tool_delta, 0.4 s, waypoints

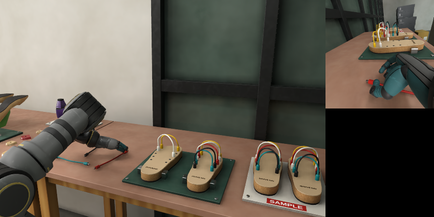R -164 427 988, 44 61 66, 83 0 -56, 11, tips 14 23 91, 14 56 92, 5 36 62. Base. Camera 454, 0 26 97, 100 1 0

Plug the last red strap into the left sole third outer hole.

R491499533501500499493t501505500i501495500m500500500 B500500500
